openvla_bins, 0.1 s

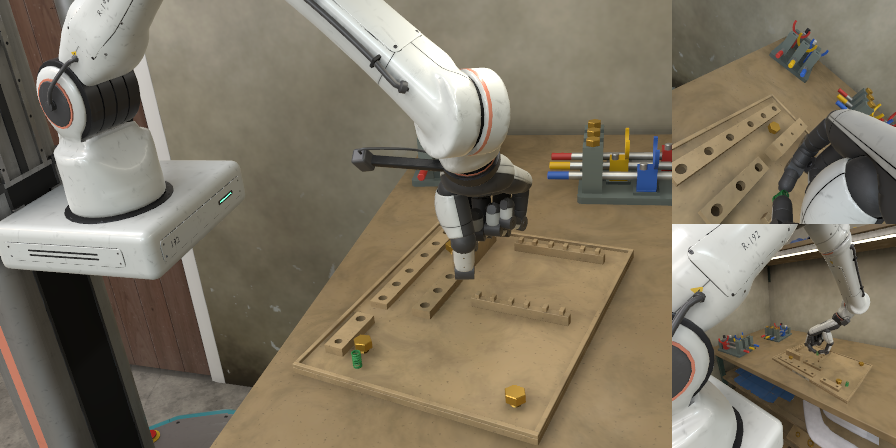R 177 59 955, 13 90 42, 29 -44 85, 0, tips 24 51 154, 27 79 157, 9 64 89, -14 60 80, -31 59 72. Base. Camera 541, -13 -90 -42

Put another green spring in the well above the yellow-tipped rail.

129 117 143 129 128 128 0 128 128 128 128 128 128 128 128 128 128 128 128 128 128 128 128 128 128
